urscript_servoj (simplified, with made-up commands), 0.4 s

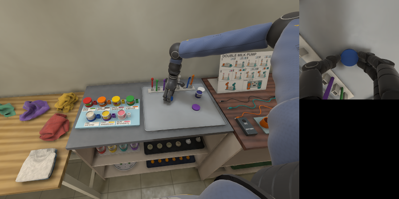R joints 99 47 -120 99 -66 3 8, 762 -354 27, 0 1 -100, -69 73 1, 48, tips 0 -36 177, 15 34 178, -15 35 178. Torso joints 763. Base. Head -15 46. Camera 135 -29 719, 67 -18 -72, -26 -97 0
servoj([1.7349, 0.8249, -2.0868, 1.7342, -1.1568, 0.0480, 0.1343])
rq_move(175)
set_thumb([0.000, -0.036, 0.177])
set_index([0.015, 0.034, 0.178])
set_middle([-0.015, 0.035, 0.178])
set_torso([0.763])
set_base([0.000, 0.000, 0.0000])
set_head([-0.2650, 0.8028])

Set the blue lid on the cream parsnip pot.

servoj([1.7405, 0.8285, -2.0839, 1.7392, -1.1631, 0.0506, 0.1353])
rq_move(189)
set_thumb([0.000, -0.031, 0.175])
set_index([0.015, 0.030, 0.178])
set_middle([-0.015, 0.032, 0.178])
set_base([0.000, 0.000, 0.0001])
